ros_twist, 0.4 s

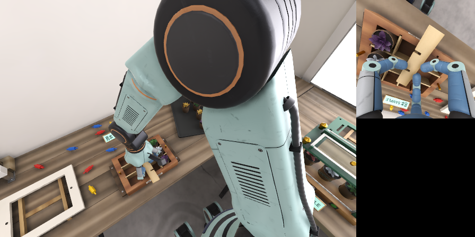R 328 146 51, -1 0 -100, -4 100 0, 25, tips 0 -27 133, 16 10 131, -12 10 131. Base. Camera 39 171 657, 53 -33 -78, -52 -85 0

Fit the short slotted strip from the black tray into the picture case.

twist: {linear: {x: 0.000, y: 0.000, z: -0.018}, angular: {x: 0.00, y: 0.00, z: 0.00}}
gripper: {position: 0.011}
thumb: {thumb_x: 0.000, thumb_y: 0.000, thumb_z: 0.000}
index: {index_x: 0.000, index_y: 0.000, index_z: 0.000}
middle: {middle_x: 0.000, middle_y: 0.000, middle_z: 0.000}
cmd_vel: {linear: {x: 0.000, y: 0.000}, angular: {z: 0.000}}
